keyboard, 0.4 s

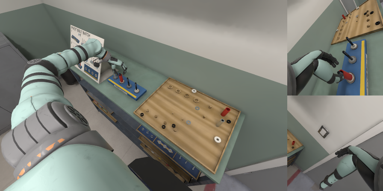R 506 75 -24, 0 100 0, 64 0 76, 81, tips 13 -10 103, 18 89 104, 3 90 105. L -175 477 581, 3 100 -1, -99 2 -13, 30, tips 12 -18 104, 20 -60 105, 6 -61 105. Base. Head 40 47. Camera 583, -4 77 63, 100 6 0

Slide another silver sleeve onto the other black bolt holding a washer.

L> d71 r13 s45 e1
